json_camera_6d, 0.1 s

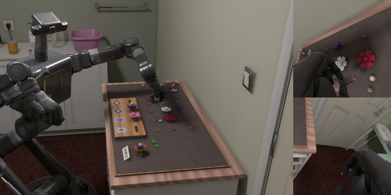R -351 103 1233, -2 90 44, 88 22 -41, 14, tips 17 27 106, 18 67 108, 6 43 74, -10 40 66, -21 39 60. L 54 31 1759, -20 86 46, -77 15 -62, 3, tips 17 -34 106, 18 -57 108, 6 -45 62, -10 -43 56, -22 -42 51. Base. Camera 893, 2 -90 -43
{"right": {"position": [-0.351, 0.103, 1.233], "rotation": [0.467, -0.378, 0.799, 0.884, 0.218, -0.414], "gripper": 0.014, "thumb": [0.017, 0.027, 0.106], "index": [0.018, 0.067, 0.108], "middle": [0.006, 0.043, 0.074], "ring": [-0.010, 0.040, 0.066], "little": [-0.021, 0.039, 0.060]}, "left": {"position": [0.054, 0.031, 1.759], "rotation": [0.603, 0.481, -0.636, -0.771, 0.150, -0.619], "gripper": 0.003, "thumb": [0.017, -0.034, 0.106], "index": [0.018, -0.057, 0.108], "middle": [0.006, -0.045, 0.062], "ring": [-0.010, -0.043, 0.056], "little": [-0.022, -0.042, 0.051]}, "base": [0.000, 0.000, 0.000]}

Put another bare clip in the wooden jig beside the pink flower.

{"right": {"position": [-0.351, 0.103, 1.233], "rotation": [0.467, -0.377, 0.800, 0.884, 0.217, -0.414], "gripper": 0.014, "thumb": [0.017, 0.027, 0.106], "index": [0.018, 0.067, 0.108], "middle": [0.006, 0.043, 0.074], "ring": [-0.010, 0.041, 0.066], "little": [-0.021, 0.039, 0.060]}, "left": {"position": [0.019, 0.051, 1.716], "rotation": [0.467, 0.524, -0.712, -0.852, 0.054, -0.520], "gripper": 0.000, "thumb": [0.018, -0.039, 0.104], "index": [0.019, -0.051, 0.105], "middle": [0.006, -0.045, 0.062], "ring": [-0.010, -0.043, 0.056], "little": [-0.021, -0.042, 0.050]}, "base": [0.000, 0.000, 0.000]}
